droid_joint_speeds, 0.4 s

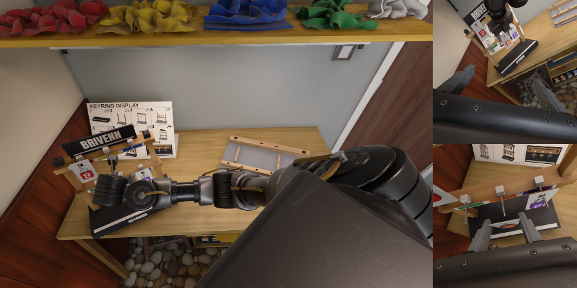R joints 36 12 -56 91 11 -90 -121, 619 -112 202, 59 -18 -79, -30 -95 0, 51. L joints -27 34 -24 139 -5 -26 150, 341 137 268, 75 -59 -30, -59 -40 -70, 110. Torso joints 928. Base. Head -45 46. Camera 107 -58 825, 49 -49 -72, -71 -71 0

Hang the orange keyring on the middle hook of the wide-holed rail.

[-0.02, -0.05, 0.15, -0.10, -0.07, 0.07, -0.10, 0.55, 0.00, 0.00, 0.00, 0.00, 0.00, 0.00, 0.00, 0.00, 0.000, 0.000, 0.000, 0.000, 0.00, 0.00]
